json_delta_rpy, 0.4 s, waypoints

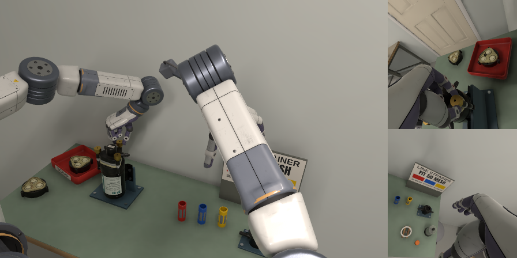R 513 -216 474, 0 0 -100, 100 0 0, 96, tips 15 -12 123, 21 106 124, 4 106 125, -13 107 122, -28 104 102. L 619 284 206, 0 0 -100, 73 -68 0, 6, tips 13 -31 123, 19 -61 125, 7 -43 66, -10 -40 59, -21 -40 53. Camera 13 -544 875, 66 55 -52, 67 -74 6

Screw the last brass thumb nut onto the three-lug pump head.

{"right": {"position": {"x": 0.4, "y": 0.5, "z": -0.1}}, "left": {"position": {"x": 1.0, "y": 0.6, "z": 0.7}, "rotation": {"roll": 0.0, "pitch": 0.0, "yaw": -1.5}, "grip": 0.00, "thumb": {"thumb_x": 5.4, "thumb_y": -15.9, "thumb_z": -5.0}, "index": {"index_x": -0.4, "index_y": 15.4, "index_z": -5.6}, "middle": {"middle_x": 0.0, "middle_y": -1.0, "middle_z": -2.5}, "ring": {"ring_x": -1.0, "ring_y": -1.8, "ring_z": -2.4}, "little": {"little_x": 0.0, "little_y": -1.0, "little_z": -1.7}}}
